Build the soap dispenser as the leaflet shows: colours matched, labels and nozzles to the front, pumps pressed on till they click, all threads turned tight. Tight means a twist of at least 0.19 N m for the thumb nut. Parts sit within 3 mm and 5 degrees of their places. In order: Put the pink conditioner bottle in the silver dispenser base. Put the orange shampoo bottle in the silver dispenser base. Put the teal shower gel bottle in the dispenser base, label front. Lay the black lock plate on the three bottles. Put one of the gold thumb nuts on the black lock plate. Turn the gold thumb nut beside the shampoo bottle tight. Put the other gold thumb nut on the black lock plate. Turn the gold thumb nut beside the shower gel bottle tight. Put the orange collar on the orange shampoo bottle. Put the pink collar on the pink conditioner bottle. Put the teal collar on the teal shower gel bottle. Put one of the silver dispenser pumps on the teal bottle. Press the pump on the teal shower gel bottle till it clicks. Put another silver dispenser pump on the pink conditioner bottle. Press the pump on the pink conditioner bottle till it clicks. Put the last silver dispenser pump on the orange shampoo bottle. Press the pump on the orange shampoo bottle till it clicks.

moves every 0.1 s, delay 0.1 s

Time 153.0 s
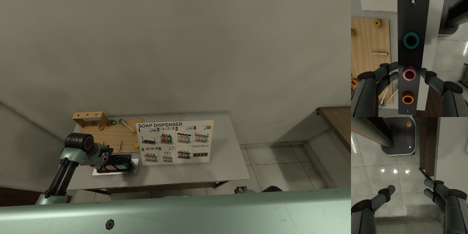C555 R572680254500600500494500600060t500461645i512538646m488538646e601591186 L405679302500600502506502400042t500530645i512471646m488471647e401619222

L500505499
L500505499
L500504499
hold
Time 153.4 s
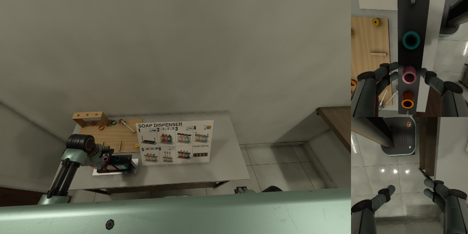C555 R572680254500600500494500600060t500461645i512538646m488538646e601591186 L405681302500600502506502400042t500530645i512471646m488471647e402620222

L500499500
hold
hold
hold
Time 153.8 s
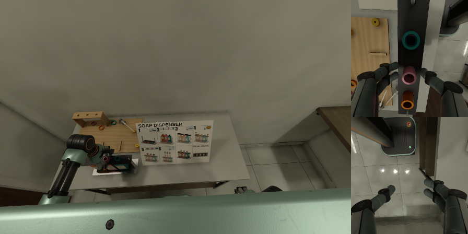C555 R572680254500600500494500600060t500461645i512538646m488538646e601591187 L405681302500600502506502400042t500530645i512471646m488471647e402620222

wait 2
Lt500487497i500510498m500510498
Lt500497500i500503500m500502500
Lt500501500i500499500m500499500
Lt500502500i500498500m500498500
Lt500503500i500496500m500497500
Lt500505500i500495500m500495500
Lt500506500i500495500m500495500
